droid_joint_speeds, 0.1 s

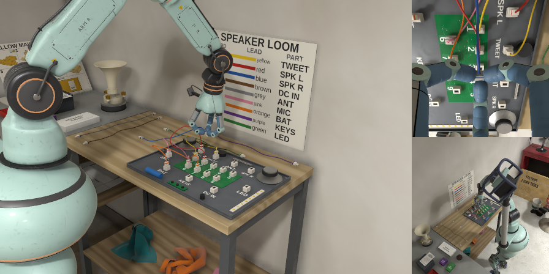R joints 19 32 104 15 43 0, 464 -124 116, 0 15 -99, 87 -49 -8, 9, tips 0 -14 132, 10 6 133, -9 6 131. Torso joints 306. Base. Camera -412 -900 603, 69 61 -39, 67 -74 2

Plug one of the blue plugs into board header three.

[0.11, 0.31, -0.15, 0.04, -0.05, -0.20, 1.00, 0.000, 0.000, 0.000, 0.000, 0.000, 0.000, 0.000, 0.000, 0.000, 0.000, 0.000, 0.000, 0.00]
